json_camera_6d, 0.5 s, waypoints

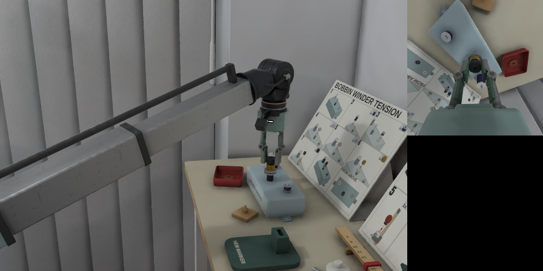R 180 60 1212, 0 94 33, -91 -13 39, 25. Base. Camera 576, 0 -94 -33
{"arm": {"position": [0.180, 0.060, 1.212], "rotation": [-0.409, 0.300, -0.862, -0.913, -0.131, 0.387], "gripper": 0.025}, "base": [0.000, 0.000, 0.000]}

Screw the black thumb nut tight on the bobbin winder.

{"arm": {"position": [0.180, 0.060, 1.212], "rotation": [-0.985, -0.055, 0.160, 0.170, -0.323, 0.931], "gripper": 0.000}, "base": [0.000, 0.000, 0.000]}
